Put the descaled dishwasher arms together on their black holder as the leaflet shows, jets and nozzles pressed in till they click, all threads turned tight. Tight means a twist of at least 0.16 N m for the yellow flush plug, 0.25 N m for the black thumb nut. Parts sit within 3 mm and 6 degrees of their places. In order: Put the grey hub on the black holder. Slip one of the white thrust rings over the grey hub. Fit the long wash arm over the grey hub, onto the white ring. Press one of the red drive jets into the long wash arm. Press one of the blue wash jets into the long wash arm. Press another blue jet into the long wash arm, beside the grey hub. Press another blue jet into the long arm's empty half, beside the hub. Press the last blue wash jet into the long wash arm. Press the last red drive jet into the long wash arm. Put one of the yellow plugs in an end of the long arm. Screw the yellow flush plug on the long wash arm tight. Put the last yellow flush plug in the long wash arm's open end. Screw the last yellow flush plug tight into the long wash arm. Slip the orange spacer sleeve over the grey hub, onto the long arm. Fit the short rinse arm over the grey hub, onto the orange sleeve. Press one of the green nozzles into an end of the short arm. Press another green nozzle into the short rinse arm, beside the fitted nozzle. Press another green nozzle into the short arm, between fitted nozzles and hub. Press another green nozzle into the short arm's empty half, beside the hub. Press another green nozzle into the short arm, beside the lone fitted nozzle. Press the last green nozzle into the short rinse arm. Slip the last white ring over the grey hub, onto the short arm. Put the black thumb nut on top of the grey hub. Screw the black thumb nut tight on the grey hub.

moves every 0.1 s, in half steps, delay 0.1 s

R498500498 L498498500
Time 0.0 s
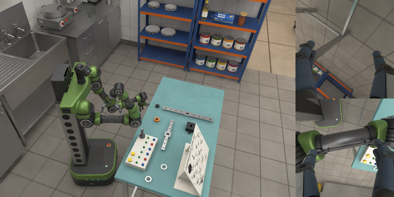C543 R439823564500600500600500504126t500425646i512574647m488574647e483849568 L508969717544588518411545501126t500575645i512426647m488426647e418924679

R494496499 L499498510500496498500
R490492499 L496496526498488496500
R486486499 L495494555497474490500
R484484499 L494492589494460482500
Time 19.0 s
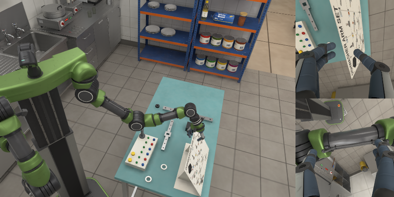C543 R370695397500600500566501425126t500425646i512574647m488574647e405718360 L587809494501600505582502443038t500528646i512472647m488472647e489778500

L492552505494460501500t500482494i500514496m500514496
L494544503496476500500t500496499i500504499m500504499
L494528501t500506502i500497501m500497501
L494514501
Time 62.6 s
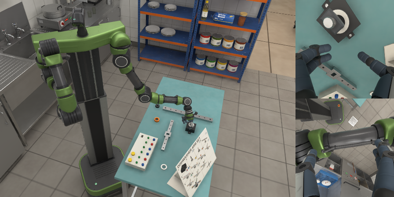C543 R385695500500600500543501410126t500425646i512574647m488574647e408718455 L593874576502600501538500408056t500537635i512464636m488464636e501798587

L447496444500586504500
L449496446500582504500
L456496456498568504500
L465498467498552502500
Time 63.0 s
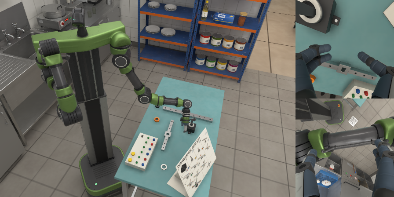C543 R385695500500600500543501410126t500425646i512574647m488574647e408718455 L585874567501600501491501400056t500537635i512464636m488464636e502798585

L478498482498532502500
L487498491
hold
hold
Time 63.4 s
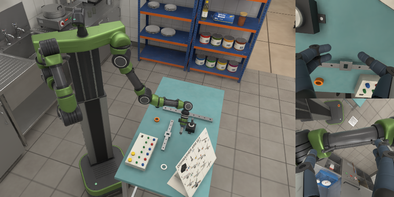C543 R385695500500600500543501410126t500425646i512574647m488574647e408718455 L581874563500600500469500405056t500537635i512464636m488464636e502798583

hold
Lt500501500
Lt500506505i500495504m500495504
Lt500518510i500483509m500483509
Lt500526511i500472510m500472510
Lt500530506i500474507m500474507
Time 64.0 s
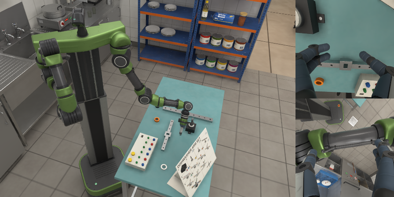C543 R385695500500600500543500410126t500425646i512574647m488574647e408718455 L581874563500600500468500405070t500545640i512457641m488457641e502798583

Li500480502m500480502
Lt500511499
Lm500495499
hold
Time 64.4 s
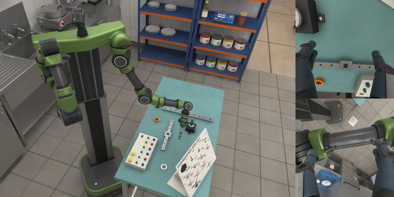C543 R385695500500600500543501410126t500425646i512574647m488574647e408718455 L581874563500600500468500405126t500574646i512427647m488427647e502798583

hold
B495504500
B487512500
B478522500
B469530501
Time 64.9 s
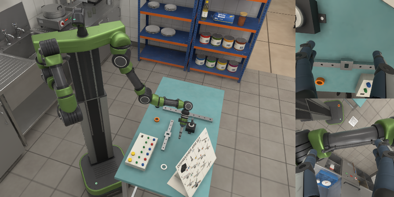C543 R385695501500600501543501410126t500425646i512574647m488574647e409718458 L581874564500600500468500405126t500575646i512426647m488426647e503798586

B462536501
B457541501
B454545501
B452546501
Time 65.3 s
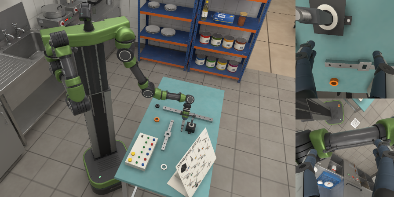C543 R392695523500600500543500410126t500425646i512574647m488574647e416717478 L588874586500600500468500405126t500575646i512426647m488426647e509798606

B453545501
B456542501
B460538501
B466532501
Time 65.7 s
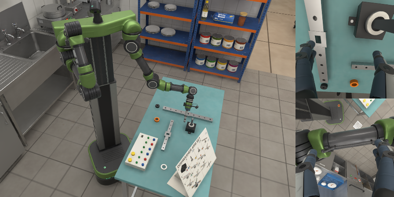C543 R401695549500600500544500410126t500425646i512574647m488574647e425718504 L597874612500600500469500405126t500575646i512426647m488426647e518798632

B474525500
B483516500
B493507500
hold
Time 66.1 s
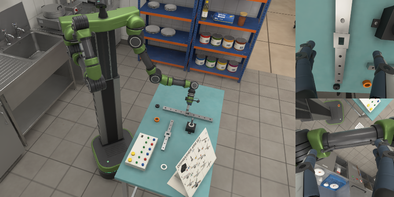C543 R406694565499600500544500410126t500425646i512574647m488574647e429718519 L602874628500600499469499405126t500575646i512426647m488426647e523798647

hold
hold
hold
hold
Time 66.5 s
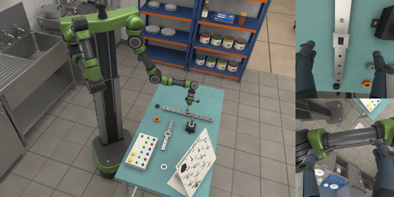C543 R405695562500600501544501410126t500425646i512574647m488574647e429718519 L601874626500600500469500405126t500575646i512426647m488426647e523798647

hold
hold
hold
hold
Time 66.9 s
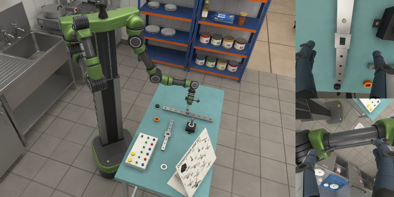C543 R406695565500600500544500410126t500425646i512574647m488574647e430718520 L602874628500600499469499405126t500575646i512426647m488426647e523798648

hold
hold
hold
hold
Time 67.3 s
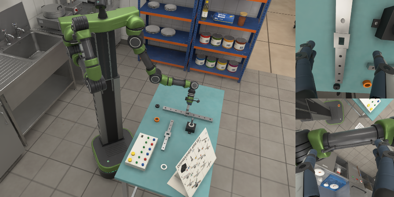C543 R406695563500600501544501410126t500425646i512574647m488574647e430718519 L602874627500600500469500405126t500575646i512426647m488426647e523798648

L500504498t500492500i500507500m500508500
L501508492500502500500t500488500i500512500m500512500
L501514490t500489500m500511500
L503516492t500489499i500510499m500511499
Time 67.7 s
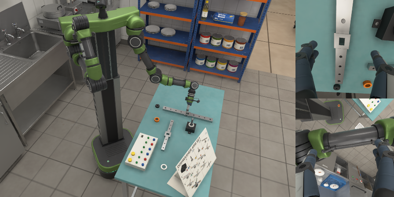C543 R406695564500600500544500410126t500425646i512574647m488574647e430718519 L602875627500600500469500405117t500568646i512434647m488434647e524797647

Lt500489500i500510500m500511500
L500506500t500489500i500511500m500511500
Lt500488500i500511500m500512500
Lt500489500i500511500m500511500
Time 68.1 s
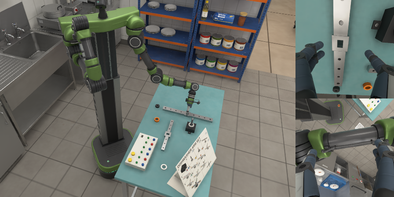C543 R406695564500600500544501410126t500425646i512574647m488574647e430718519 L603877626500600500468500405090t500554646i512446647m488447647e526796647

Lt500499500i500501500m500501500
Lt500495500i500504500m500504500
Lt500499500i500500499m500501500
Lt500495500i500503500m500504500
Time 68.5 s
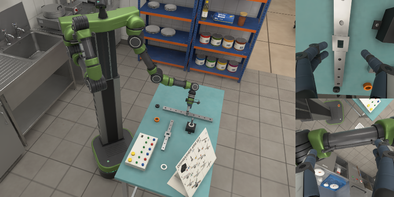C543 R406695564500600500544500410126t500425646i512574647m488574647e430718519 L603877626500600500468500405075t500547646i512454647m488455647e525796647

Lt500498500i500503500
L496502502t500495499i500504500m500504500
L497512506t500500499i500502500m500501500
L497528512t500501500
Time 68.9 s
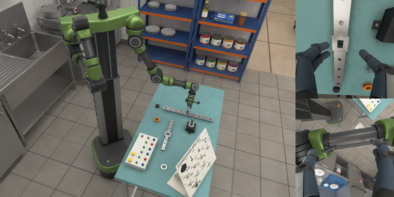C543 R406695564500600500544501410126t500425646i512574647m488574647e430718519 L603878626500600500468500405065t500541645i512458647m488459647e525796647

L500546518500498500500
L500556520
L499560516500498498500
L499554510
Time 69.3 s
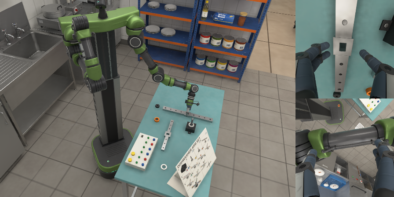C543 R406695564500600500544500410126t500425646i512574647m488574647e430718519 L603885629500600500469500405067t500543645i512458647m488459647e529795648

L499542506
L496526502t500495500i500505500m500505500
L496512502
Lt500495500i500505500m500505500
